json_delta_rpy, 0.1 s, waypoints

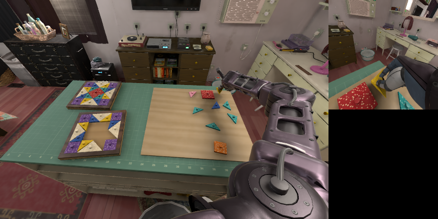R 502 -631 930, 50 -1 -87, -3 -100 0, 1, tips 13 28 104, 13 47 105, 6 36 61, -8 34 54, -18 33 49. Base. Head -28 48. Camera 114 -35 1417, 60 -31 -74, -47 -88 0

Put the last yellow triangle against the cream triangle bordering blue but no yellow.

{"arm": {"position": {"x": 21.4, "y": 51.2, "z": 6.7}, "rotation": {"roll": -0.1, "pitch": -0.1, "yaw": 7.0}, "grip": 0.00, "thumb": {"thumb_x": 0.1, "thumb_y": 2.0, "thumb_z": -0.2}, "index": {"index_x": 0.1, "index_y": -1.5, "index_z": -0.5}, "middle": {"middle_x": 0.0, "middle_y": 0.0, "middle_z": 0.3}, "ring": {"ring_x": 0.0, "ring_y": 0.1, "ring_z": -0.2}, "little": {"little_x": -0.1, "little_y": 0.1, "little_z": 0.3}}, "base": {"forward": 0.2, "left": 0.3, "turn_left": 0.0}}
